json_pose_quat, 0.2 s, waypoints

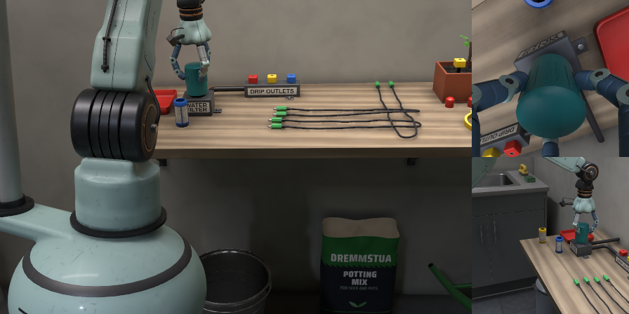R 521 165 109, 0 0 -100, 58 81 0, 51, tips 0 -33 146, 29 17 146, -29 17 146. Camera -715 -557 582, 80 40 -45, 43 -90 -4
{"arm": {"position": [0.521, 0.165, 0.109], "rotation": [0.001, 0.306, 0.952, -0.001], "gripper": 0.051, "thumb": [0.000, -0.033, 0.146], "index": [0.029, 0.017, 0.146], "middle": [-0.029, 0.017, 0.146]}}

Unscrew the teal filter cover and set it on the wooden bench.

{"arm": {"position": [0.520, 0.165, 0.112], "rotation": [0.001, -0.118, 0.993, -0.001], "gripper": 0.036, "thumb": [0.000, -0.004, 0.133], "index": [-0.006, -0.004, 0.125], "middle": [0.007, -0.003, 0.125]}}
